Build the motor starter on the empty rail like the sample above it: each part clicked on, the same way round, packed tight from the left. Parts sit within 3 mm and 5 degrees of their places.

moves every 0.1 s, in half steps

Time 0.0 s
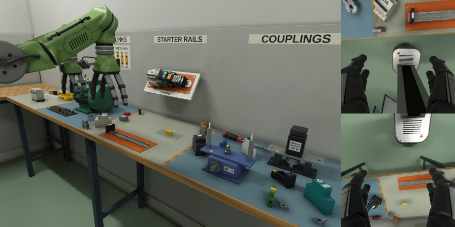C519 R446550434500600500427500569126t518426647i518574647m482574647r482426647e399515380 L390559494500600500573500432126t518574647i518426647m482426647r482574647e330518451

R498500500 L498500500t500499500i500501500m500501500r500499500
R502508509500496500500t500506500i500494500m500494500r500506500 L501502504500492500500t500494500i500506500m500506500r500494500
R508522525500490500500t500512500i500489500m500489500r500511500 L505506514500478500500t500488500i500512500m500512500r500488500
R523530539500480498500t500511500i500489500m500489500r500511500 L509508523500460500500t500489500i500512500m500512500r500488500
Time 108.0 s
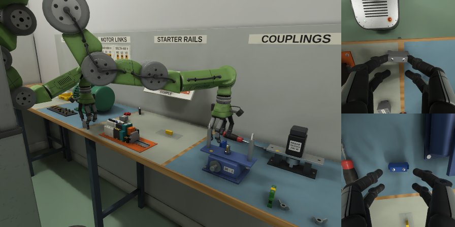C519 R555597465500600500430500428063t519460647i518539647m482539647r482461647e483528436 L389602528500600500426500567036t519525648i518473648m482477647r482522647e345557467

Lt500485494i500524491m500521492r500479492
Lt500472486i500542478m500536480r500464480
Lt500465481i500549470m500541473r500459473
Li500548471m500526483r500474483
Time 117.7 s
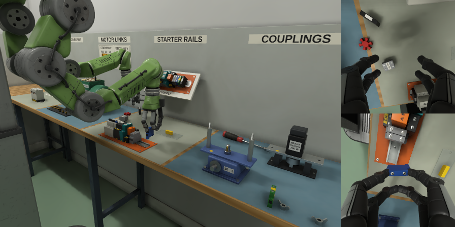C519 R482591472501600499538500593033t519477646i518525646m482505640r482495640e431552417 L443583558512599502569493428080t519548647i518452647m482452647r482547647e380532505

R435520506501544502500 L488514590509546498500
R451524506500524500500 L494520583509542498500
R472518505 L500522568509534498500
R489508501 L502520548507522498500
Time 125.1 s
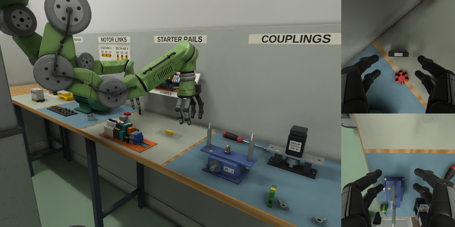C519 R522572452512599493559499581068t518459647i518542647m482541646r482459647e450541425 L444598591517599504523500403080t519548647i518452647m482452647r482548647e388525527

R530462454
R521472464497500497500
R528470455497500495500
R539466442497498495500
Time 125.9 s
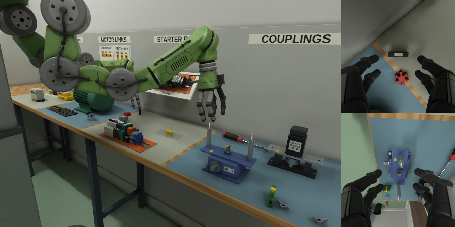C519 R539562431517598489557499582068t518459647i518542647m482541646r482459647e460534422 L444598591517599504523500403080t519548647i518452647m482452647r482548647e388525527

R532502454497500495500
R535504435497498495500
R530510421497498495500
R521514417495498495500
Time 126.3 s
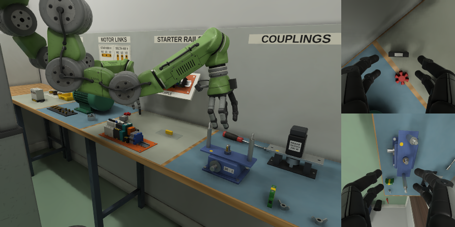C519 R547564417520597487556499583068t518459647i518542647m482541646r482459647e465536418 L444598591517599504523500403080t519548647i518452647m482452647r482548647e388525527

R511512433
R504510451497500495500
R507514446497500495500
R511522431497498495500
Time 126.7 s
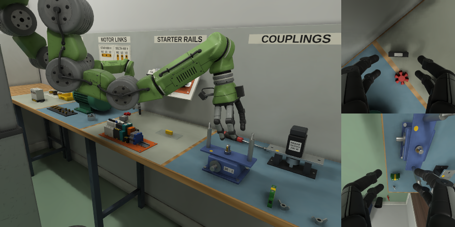C519 R549568403523596485556499583068t518459647i518542647m482541646r482459647e465539414 L444598591517599504523500403080t519548647i518452647m482452647r482548647e388525527

R524532421497498495500
R534540422497500495500
R533536440497500497500
R530528462497498497500
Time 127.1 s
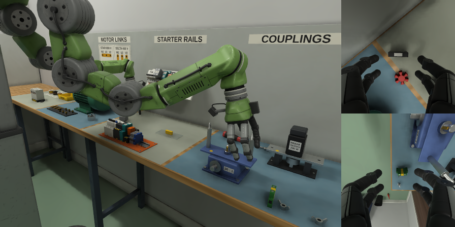C519 R556575389525595484555500584068t518459647i518542647m482541646r482459647e468542408 L444598591517599504523500403080t519548647i518452647m482452647r482548647e388525527

R534528471
R540536471497500495500
R548542473497500495500
R553546478
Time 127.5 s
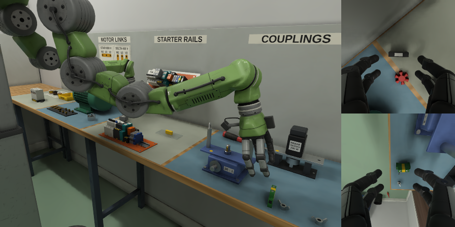C519 R566584382527595482554500584068t518459647i518542647m482541646r482459647e474543406 L444598591517599504523500403080t519548647i518452647m482452647r482548647e388525527

R547540487499500496500
R536532497
R529534499499498498500
R527536499499498498500
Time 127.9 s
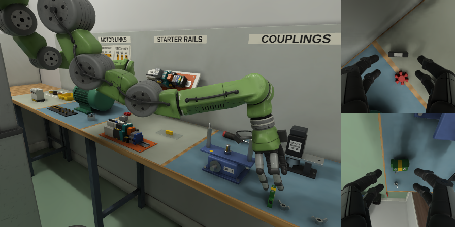C519 R575593381528594482554500584068t518459647i518542647m482541646r482459647e481541405 L444598591517599504523500403080t519548647i518452647m482452647r482548647e388525527

R515524500
hold
hold
hold
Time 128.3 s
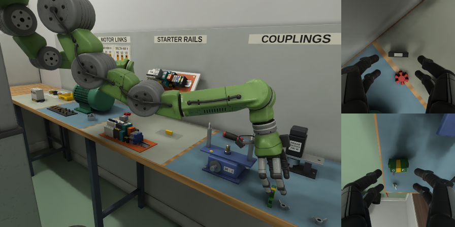C519 R577595381529594482554500584068t518459647i518542647m482541646r482459647e482541405 L444598591517599504523500403080t519548647i518452647m482452647r482548647e388525527

hold
hold
R498496501
hold
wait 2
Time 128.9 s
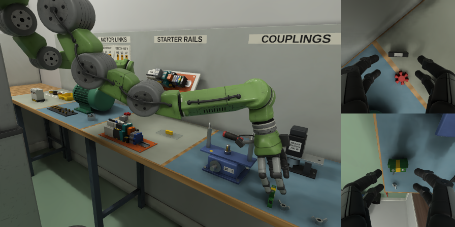C519 R577595381529594482554500584068t518459647i518542647m482541646r482459647e482541405 L444598591517599504523500403080t519548647i518452647m482452647r482548647e388525527

R500512498t500506500i500494500m500494500r500506500
R505524495t500511500i500489500m500489500r500511500
R508526494t500512500i500488500m500488500r500512500
R505518495t500512500i500488500m500488500r500512500
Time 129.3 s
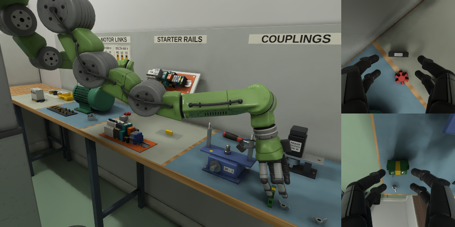C519 R578599380529594482554500584049t518468647i518534647m482533646r482467647e484541404 L444598591517599504523500403080t519548647i518452647m482452647r482548647e388525527

R500508498t500513500i500488500m500488500r500512500
R498500500t500512500i500487500m500488500r500512500
Rt500507498i500490497m500493498r500508498
Rt500520491i500469487m500476489r500524489
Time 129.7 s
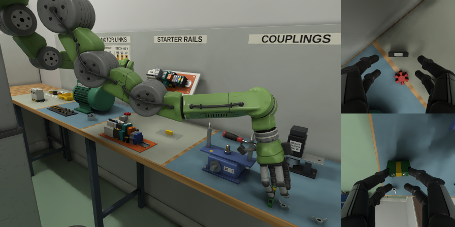C519 R578600380529594482554500584037t518476648i518529648m482520646r482480646e484541404 L444598591517599504523500403080t519548647i518452647m482452647r482548647e388525527

Rt500532483i500452473m500463478r500537477
Rt501535480i500448467m500463476r500537475
R499498498i500448468m500475484r500525484
Rt501535481m500476485r500524485
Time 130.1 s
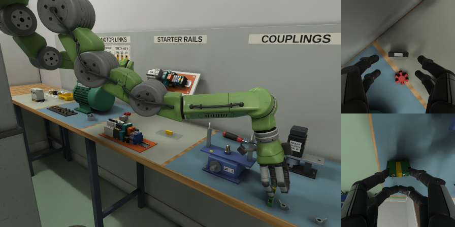C519 R579601380529594482554500584036t519477646i518529648m482505639r482495639e484541404 L444598591517599504523500403080t519548647i518452647m482452647r482548647e388525527

Rt500535481e500482502
Re501482502 Le501500502
hold
hold
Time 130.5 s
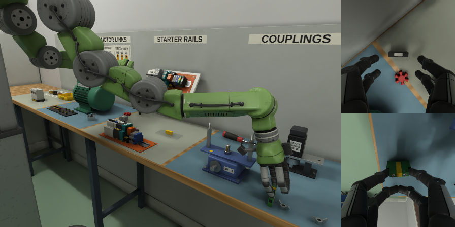C519 R579601380529594482554500584036t519477646i518529648m482505639r482495639e484538404 L444598591517599504523500403080t519548647i518452647m482452647r482548647e388526527

R491474502
R483450504
R469434507
R458432510
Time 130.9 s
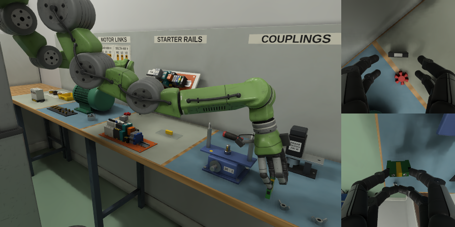C519 R575592381529594482554500584036t518477646i518529648m482505639r482495639e481539405 L444598591516599504523500403080t519548647i518452647m482452647r482548647e388526527

R460444511500502500500
R467458510
R462454511
R453446515
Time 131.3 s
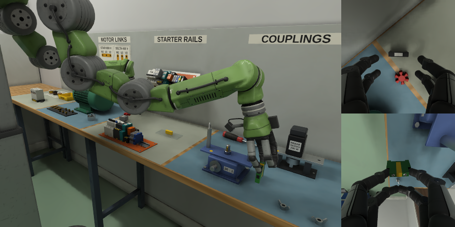C519 R568583383529594481554500584036t518477646i518529648m482505639r482495639e474540406 L444598591517599504523500403080t519548647i518452647m482452647r482548647e388526527

R454448517
R463456517500502500500
R472462522
R476464529
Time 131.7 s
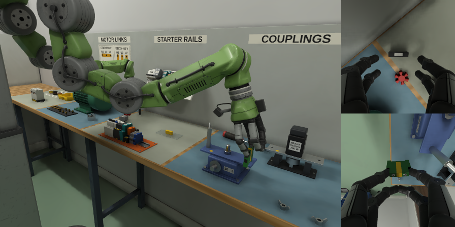C519 R559572387529594481555500584036t518477646i518529648m482505639r482495639e469540408 L444598591517599504523500403080t519548647i518452647m482452647r482548647e388526527

R484464533
R489470534
R493474537
R493480546
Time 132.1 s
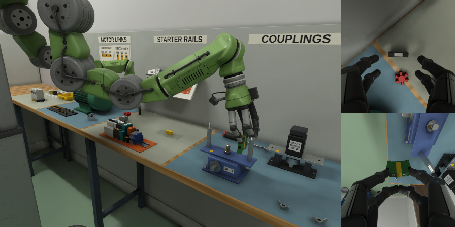C519 R557566395529594481555500584036t518477646i518529648m482505639r482495639e468538411 L444598591517599504523500403080t519548647i518452647m482452647r482548647e388526527

R491482570500502500500
R489486594
R488490613500502500500
R488494621
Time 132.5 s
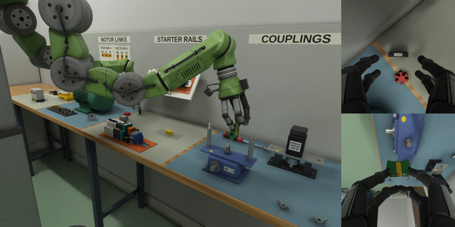C519 R556563415529594480556500583036t518477646i518529648m482505639r482495639e468537418 L444598591517599504523500403080t519548647i518452647m482452647r482548647e388526527

R488498623502502500500
R486498620502504500500
R478498612
R471498600
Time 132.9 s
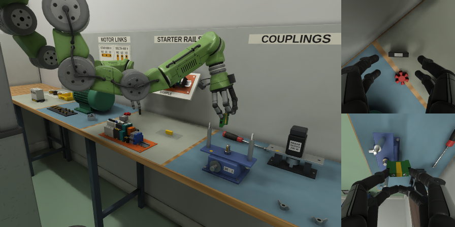C519 R553563441528594480558500581036t518477646i518529648m482505639r482495639e469536429 L444598591517599504523500403080t519548647i518452647m482452647r482548647e388526527

R469498573500500500500
R469498548
R467500533
R458502529502502500500
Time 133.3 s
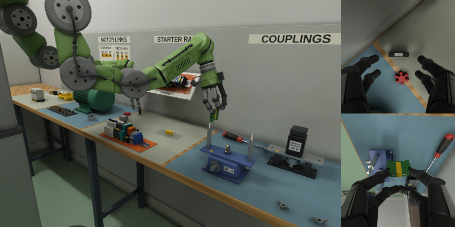C519 R546563454528594479558500581036t518477646i518529648m482505639r482495639e466536434 L444598591517599504523500403080t519548647i518452647m482452647r482548647e388526527

R439506538
R417512551500502500500
R401518558
R393522556500502500500
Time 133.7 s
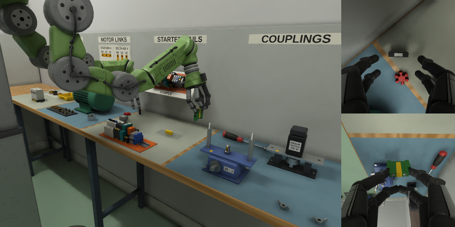C519 R530566464528594479559500581036t518477646i518529648m482505639r482495639e456539435 L444598591517599504523500403080t519548647i518452647m482452647r482548647e388526527

R389530547
R387536538501502502500
R389544524501504502500
R388550511
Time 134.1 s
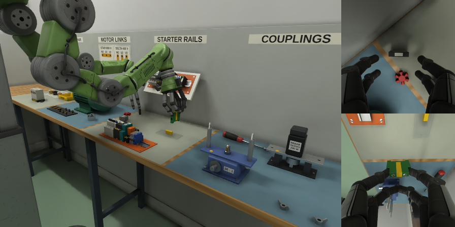C519 R506574473528594479561499579036t518477646i518529648m482505639r482495639e442544431 L444598591517599504523500403080t519548647i518452647m482452647r482548647e388526527

R388556501500502502500
R390558493
R395560490500502502500
R403560492
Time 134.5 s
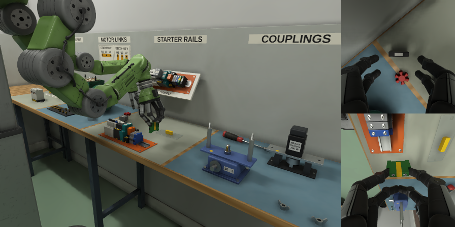C519 R482586473528594479562499579036t518477646i518529648m482505639r482495639e431551420 L444598591517599504523500403080t519548647i518452647m482452647r482548647e388526527

R427556496
R453546499
R478526499
hold
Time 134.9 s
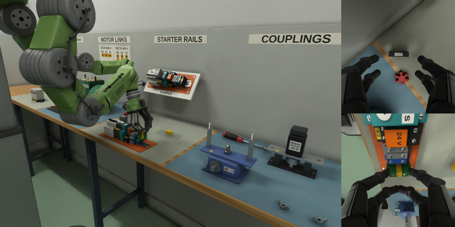C519 R471595472528594478562500579036t518477646i518529648m482505639r482495639e428556415 L444598591517599504523500403080t519548647i518452647m482452647r482548647e388526527

hold
hold
hold
hold
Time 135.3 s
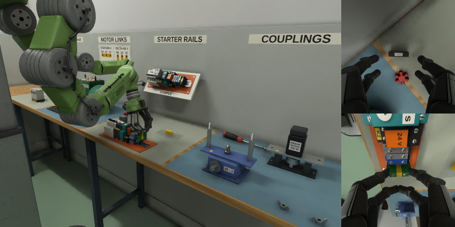C519 R471595472527594479562500579036t518477646i518529648m482505639r482495639e428556415 L444598591517599504523500403080t519548647i518452647m482452647r482548647e388526527

R494502499502500499500
R492506500503498497500
R489506501503496495500
R490506500505498495500e497502489
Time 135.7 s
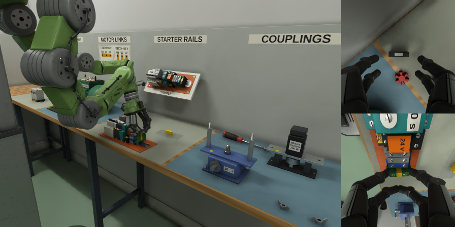C519 R469597473530593481561496579036t518477646i518529648m482505639r482495639e428557414 L444598591517599504523500403080t519548647i518452647m482452647r482548647e388526527

R494506499e498500491
R499508498e500502498
R498508500e500502502
R500508500
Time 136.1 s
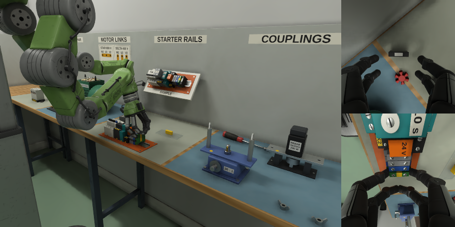C519 R469599473531593482561495579036t518477646i518529648m482505639r482495639e427557412 L444598591517599504523500403080t519548647i518452647m482452647r482548647e388525527

R499510498
R499514498
R499518498
R499524498
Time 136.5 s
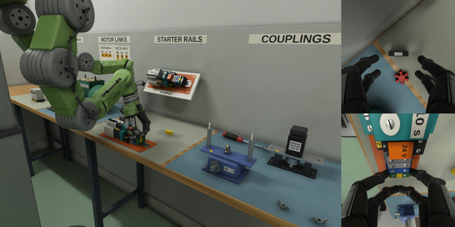C519 R469600473531594483561495579036t518477645i518529648m482505639r482495639e427558412 L444597591517598504523500403080t519548647i518452647m482452647r482548647e388525527

R500528498
R501532496
R501532496
R501530496
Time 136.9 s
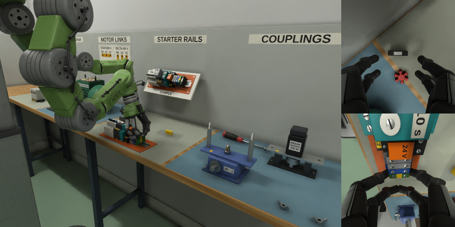C519 R469600473531594484561494579036t518477645i518529647m482505639r482495639e427558412 L443597591517598504523500403080t519548647i518452647m482452647r482548647e388525527

R501520496
R500510498
R500500498
R499492498
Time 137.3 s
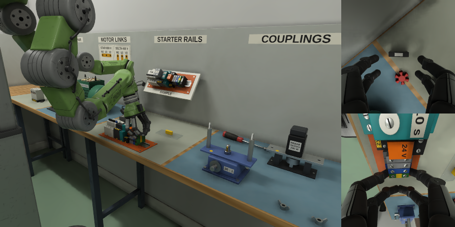C519 R469600473530594483560495580036t518477645i518528647m482505639r482495639e427558412 L444598592517599504523500403080t519548647i518452647m482452647r482548647e388525527

R499490498
hold
hold
R499492498t500531485i500452473m500480488r500520488 L499510496t500494500i500506500m500506500r500495500
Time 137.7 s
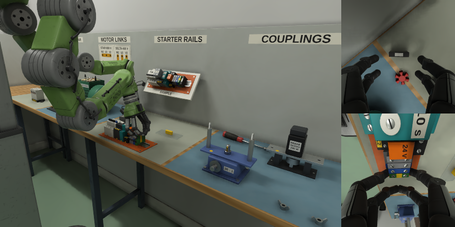C519 R469600473531593482560496580036t518477645i518529648m482505639r482495639e427558412 L444598592517599504523500403080t519548647i518452646m482452647r482547647e388526527

Rt500515494i500471488m500498499r500502499 L501524496t500489500i500511500m500511500r500489500
R500494498t500495501i500497498m500522507r500478507 L501528494t500489500i500512500m500512500r500488500
R499496498t500487501i500507499m500531507r500469507 L501522496t500490500i500512500m500512500r500488500
R499498498500500500500t500486502i500509499 L502516499t500489500i500512500m500512500r500488500
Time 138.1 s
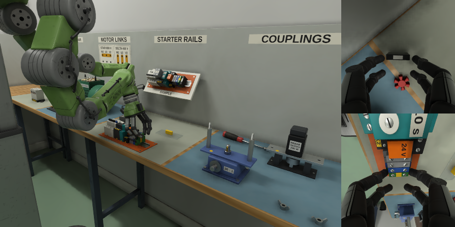C519 R469599473531593482560495579046t518469646i518531647m482526646r482474646e427558412 L445604591517599504523500403054t519535647i518465647m482466647r482534647e389527527

Ri500510500 L502514499t500488500i500512500m500512500r500488500
Rt500497500i500504500 Lt500487500i500512500m500512500r500488500
Rr500498500 Lt500490497i500514497m500512497r500488497
Rt500501500i500499500 Lt500471487i500541481m500535482r500465482
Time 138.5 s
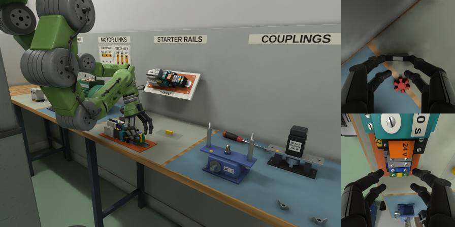C519 R469599473531593482560495580058t518463647i518537647m482536646r482464646e427558412 L445605591517598504523500403045t519530648i518469647m482481645r482519645e390527528

Rt500501500 Lt500456474i500560459m500549463r500450462
Lt499453471i500562453m500544463r500456463
Lt499450469i500564450m500536471r500463470
R499486498 L494490492498498500500t500451470m500536473r500464472
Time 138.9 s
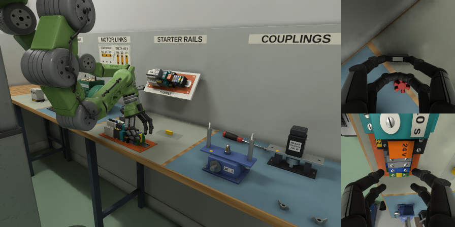C519 R469599473531593482560496580057t518464647i518536647m482536646r482464646e427558412 L445605591517598504523500403042t517528646i518470646m482495637r482504638e389527528

R501462494 L486472482498494500500
R503448495501500502500 L481456470500490500500m500536471r500464470
R501448494 L475454459498486501500
R505452495 L475462459498486501500
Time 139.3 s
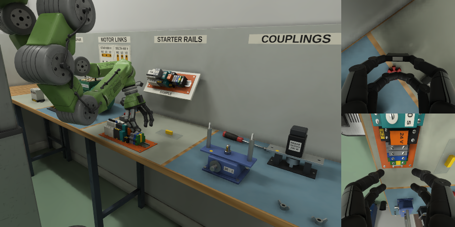C519 R470589472530594483560495580057t518464647i518536647m482536646r482464646e427553413 L441597584516599504532499405042t519528646i518470646m482496639r482505639e385530521

R515454500501500502500 L482472467498486501500
R534458502501502504500 L485476461497484503500
R557466502503502505500 L487472445497478503500
R564476499503500505500 L492472426495468503500
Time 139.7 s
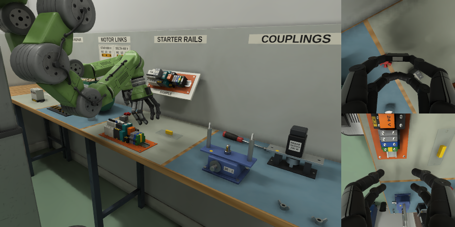C519 R479581473526595484561496579057t518464647i518536647m482536646r482464646e429548417 L437591574514599505545498411042t519528646i518470646m482496639r482505639e380533513

R550486498 L499476407495460505500
R547492493501500502500 L509484397495456505500
R557492485503500503500 L517492397495454505500
R572486468505500505500 L524496403495452505500
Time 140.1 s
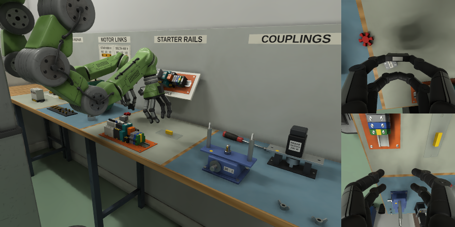C519 R491579470523596486561497579057t518464647i518536647m482536646r482464646e433548422 L440588553509599506572498431042t519528646i518470646m482496639r482505639e377537500

R580482442506500508500 L528498406495450505500
R575478416508500510500 L531496407497450503500
R562476400508500510500 L533494409497448503500
R552476391506500510500 L536490412497448503500
